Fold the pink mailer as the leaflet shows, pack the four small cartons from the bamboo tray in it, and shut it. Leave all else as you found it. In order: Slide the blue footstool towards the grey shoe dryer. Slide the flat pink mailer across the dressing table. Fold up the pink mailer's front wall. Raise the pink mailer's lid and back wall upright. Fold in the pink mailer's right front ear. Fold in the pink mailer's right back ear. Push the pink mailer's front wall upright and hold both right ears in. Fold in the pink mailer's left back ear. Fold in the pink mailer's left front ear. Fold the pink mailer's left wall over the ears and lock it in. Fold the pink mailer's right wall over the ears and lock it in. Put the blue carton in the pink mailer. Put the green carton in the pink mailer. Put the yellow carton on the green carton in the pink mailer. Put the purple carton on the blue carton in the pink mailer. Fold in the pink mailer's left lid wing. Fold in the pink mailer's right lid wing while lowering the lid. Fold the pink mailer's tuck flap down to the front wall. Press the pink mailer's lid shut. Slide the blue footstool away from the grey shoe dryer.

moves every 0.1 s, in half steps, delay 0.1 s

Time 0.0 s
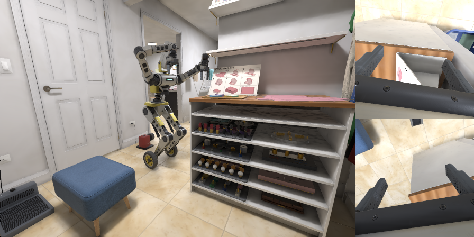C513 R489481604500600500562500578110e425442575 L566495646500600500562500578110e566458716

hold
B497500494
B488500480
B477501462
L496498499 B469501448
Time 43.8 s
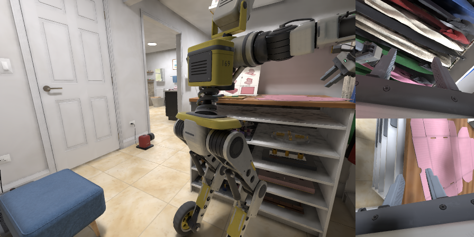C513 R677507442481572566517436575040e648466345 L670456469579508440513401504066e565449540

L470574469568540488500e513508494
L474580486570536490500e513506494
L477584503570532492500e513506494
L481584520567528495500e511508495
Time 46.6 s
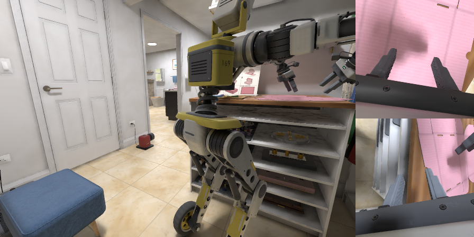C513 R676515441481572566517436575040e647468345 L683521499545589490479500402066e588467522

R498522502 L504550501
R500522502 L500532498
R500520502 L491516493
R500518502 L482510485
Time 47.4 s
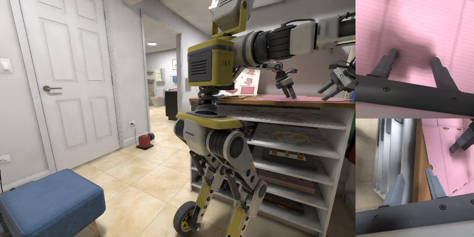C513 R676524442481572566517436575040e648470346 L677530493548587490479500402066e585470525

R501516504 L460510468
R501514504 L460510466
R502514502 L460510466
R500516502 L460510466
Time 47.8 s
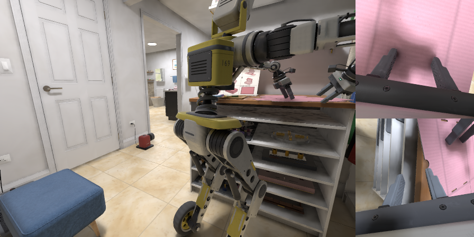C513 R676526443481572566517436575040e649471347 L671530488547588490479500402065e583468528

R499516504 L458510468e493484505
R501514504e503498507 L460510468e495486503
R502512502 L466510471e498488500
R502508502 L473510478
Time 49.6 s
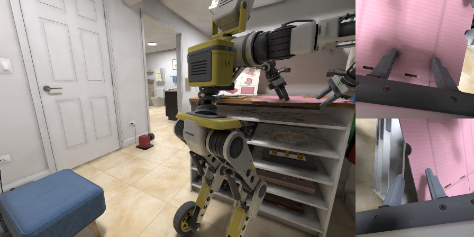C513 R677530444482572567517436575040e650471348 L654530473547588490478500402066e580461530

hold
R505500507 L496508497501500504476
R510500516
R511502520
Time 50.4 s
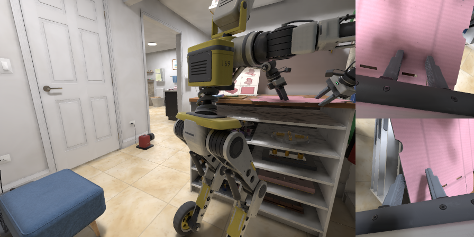C513 R679530448481572566517436575040e653471352 L653530473546588490478500402042e581461529

hold
hold
R498490502500502500500
R497478506
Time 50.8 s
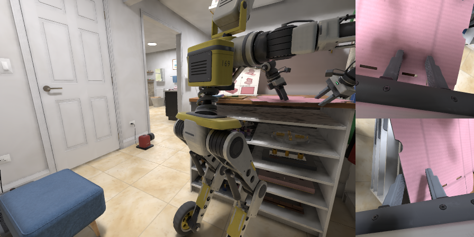C513 R679530448481572566517436575040e653471353 L653530473547588489478500402042e581461530

R499470508500502500500
R502466512
R502466516
R503468523
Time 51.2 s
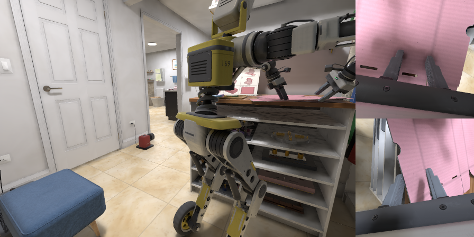C513 R679524449482573566517436575041e652469352 L653530473547588490478500402042e581461530

R502476527
R500488528e509488520
R498496526
R499500522
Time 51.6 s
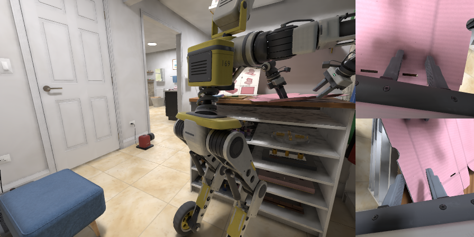C513 R679521454482573566517436575042e654467355 L653529474547588490479501402041e580461530

R498502516
hold
hold
hold
R499494504515498494500
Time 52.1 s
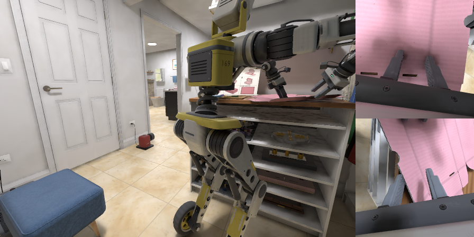C513 R679522455482573566517436575041e655467357 L653529474547588490479501402041e580461530

R497490504528496488500
R498490502534494485500
R496490501534494485500
R496492499534494485500
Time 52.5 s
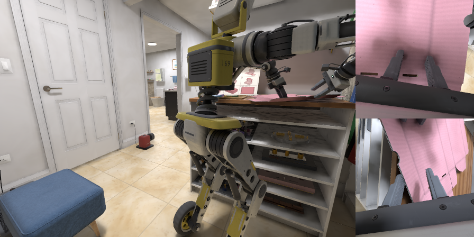C513 R679520456486561578508422562041e651472350 L653529474547588490479501402041e580461530

R498492500532494486500
R499500506520498491500 L497514495
R498504514
R498504514502500500500 L497514495
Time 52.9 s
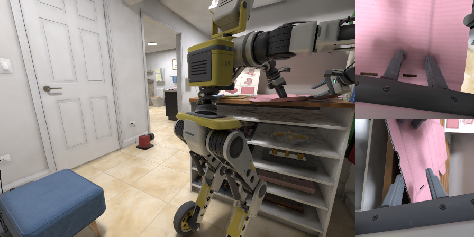C513 R678520455488547587500412548041e649476347 L653530474547588490478501402041e580461530

hold
R499500504
hold
hold
R499500504495498503500 L497518495
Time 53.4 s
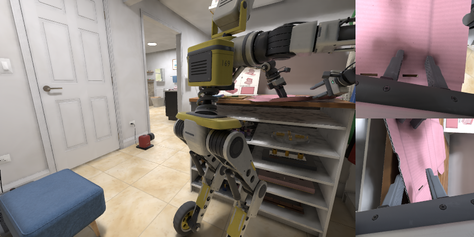C513 R678520457488547588500412547041e650476348 L653530474547588490479501402041e580461530

R499502504493498507500 L497520495
R499502504491498507500 L497522495
R499504504491496507500
R498506512 L497522495
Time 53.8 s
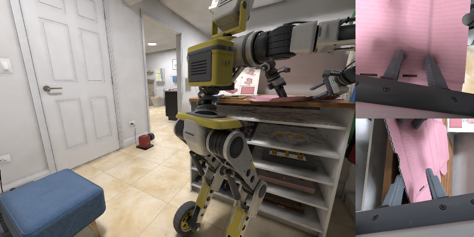C513 R678521457486551585502414552041e651475350 L653530474547587490479501402041e580461530

R495510520
R495512522500500502500
R497510520
R498506514
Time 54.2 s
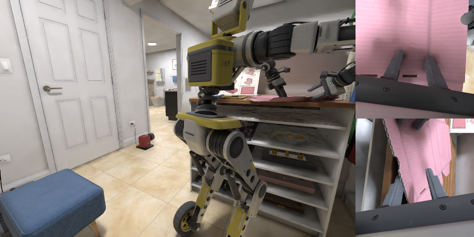C513 R678523460484552584502415553041e653476352 L654530474548587490479501402041e580462530

hold
hold
hold
R501514494502500500460 L495522493501502504519
R500526486504500499500 L495516493
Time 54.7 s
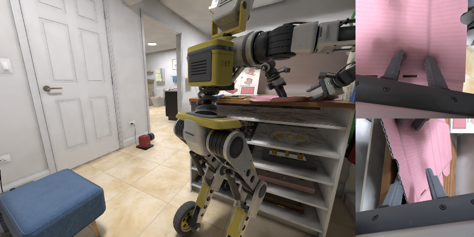C513 R677523461484552584502415553041e653477353 L654530474548587490479500402041e580462530

R502520488504500499500 L495494493
L495464491497502504500
L500422500492498501500
R498500498496502501500 L503398519486490502500
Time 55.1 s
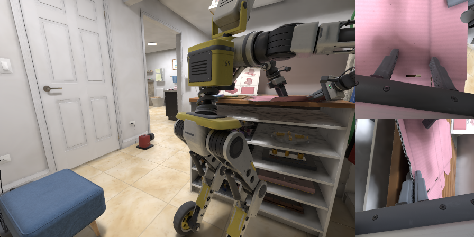C513 R677526459484549585501414550003e652478352 L653525473546588489478499402060e579458531

R493488491485510508500e497470493 L508394531471484502500e462472529
R484472482474518514500e494452487 L512398540461478503500e475486521
R481464477469520518500e490450486 L514400546455476502500e459498535
R481464475469520520500 L512400546455474502500
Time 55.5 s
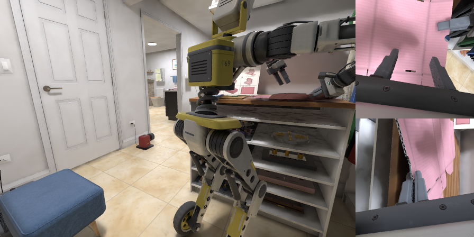C513 R675523458487556582508418557003e651473350 L655505479546586478489481402060e573454536

R481464477469518522500 L513400548455474502500
R481466479468518524500 L513404548455474504500
R481466479470518524500 L514422559451472503500
R483466479472518524500 L513448566449470503500
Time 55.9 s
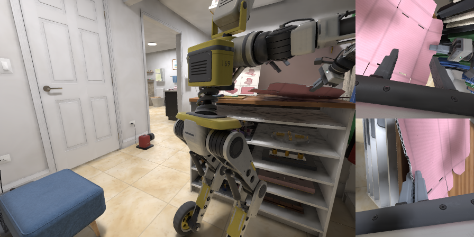C513 R671514452489572568530437572003e650464349 L658481491552575458510446417060e564456543

R483466479474516527500 L509498576449472503500
R483468479476516527500 L507542582451472503500
R482468481476516527500 L506564586451472503500
R485468480478514529500 L504566583453472501500
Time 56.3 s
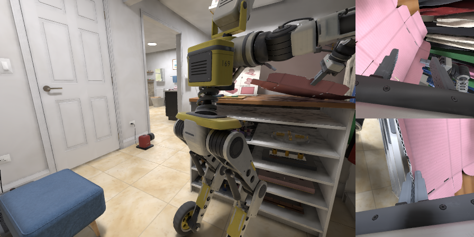C513 R668508448484580558546454576003e650461350 L660481505559560446526423442060e558465548

R485468480480512529500e502474514 L504568585455474502500
R485472480482512528500 L504564583455474504500
R490484488487508518500 L504554571461478503500
R497496495 L504542555469482502500
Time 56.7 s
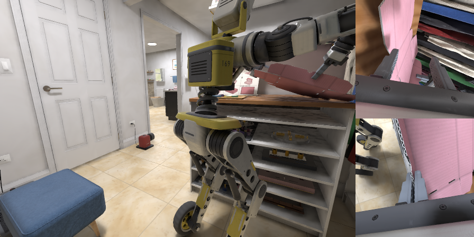C513 R664501444473583548560476576003e650456352 L660495523570541441536409478060e551480551

L504524531484490502500
L501508510
hold
hold
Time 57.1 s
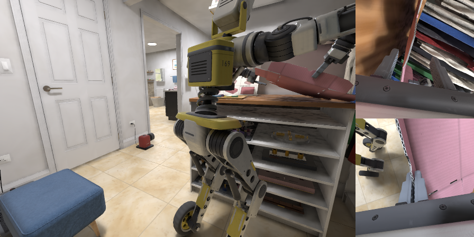C513 R664500443471584547562479576003e650456352 L661501531574534442538408494060e549486551

hold
hold
hold
R500502500
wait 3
L520512485
L541524467
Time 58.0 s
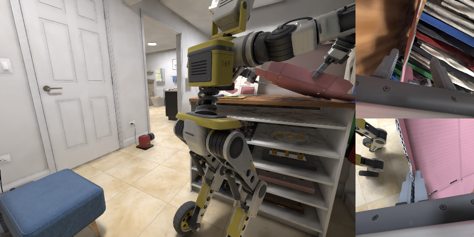C513 R664500443471584547562479576003e650456352 L661500531574534442538408494060e551486550

L550530461
L548528462
L548530462
L546528462
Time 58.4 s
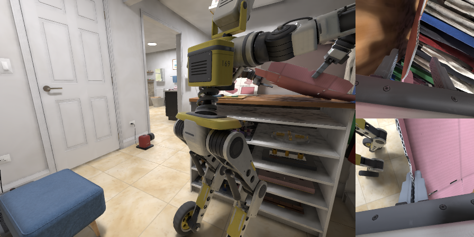C513 R664500443471584547562479576003e650456352 L670506524574534442538408494060e558488547

L530516476
hold
L502500502
hold
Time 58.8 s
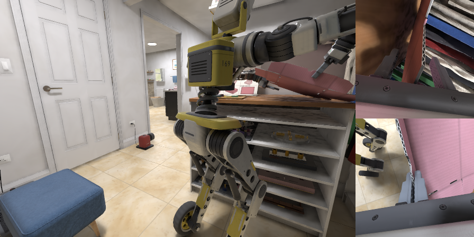C513 R664500443471584547562479576003e650456352 L677510518574534442538408494060e564490543

hold
L498500500500500500460
L498500500500500500460
L500500500500500500460
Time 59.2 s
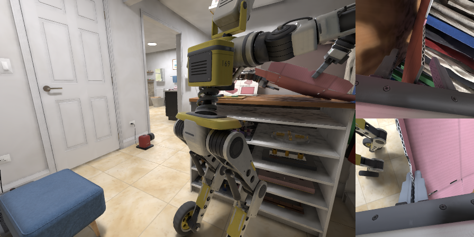C513 R664500443471584547562479576003e650456352 L677509518574534442538408494050e564490543

L502500500500500500480
hold
hold
hold
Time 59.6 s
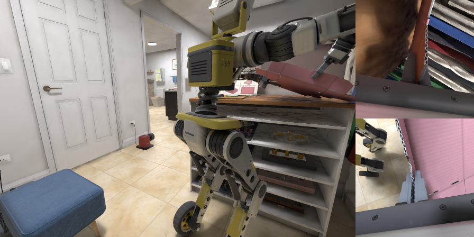C513 R664500443471583547562479576003e650456352 L677510519574534442538408494003e565490543

R500502500
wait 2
R500504502 L502498500501500496500
R497526506494502497500 L514490500510508483500
R494548513493504493500 L526480500523516469500
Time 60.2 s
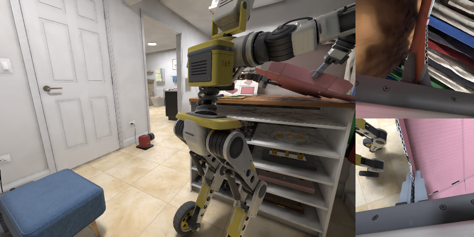C513 R664501443471584547562479576003e650456352 L677509519574534442537408493003e565490543

R492550515491504491500 L527466496529518464500
R492536515491506491500 L520452491530518462500
R492526517491506491500 L510442487530518460500
R493524519491506493500 L502438484530516460500
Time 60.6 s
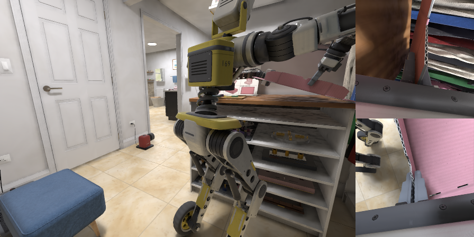C513 R662510447479588542562479576003e652455356 L682501518574527439509406468003e571490538

R492520529484506500500 L496436487532518460500
R490514541479508507500 L491438493534522458500
R489512547476508513500e522470590 L485442494536522459500
R489512547476508513500 L477446491536522459500
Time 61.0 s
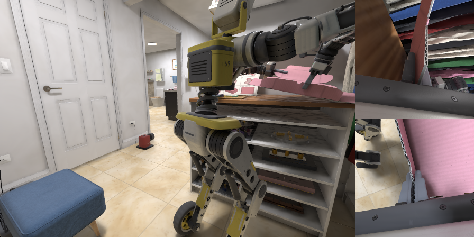C513 R660514452480593533564487576003e655451365 L682490516573522435480416449003e571488538

R489512547476510513500 L467450489534520456500
R489512549478510513500 L461460490532520458500
R487506549487512508500 L467488503532520462500
R485502548493514505500 L477516517531520466500
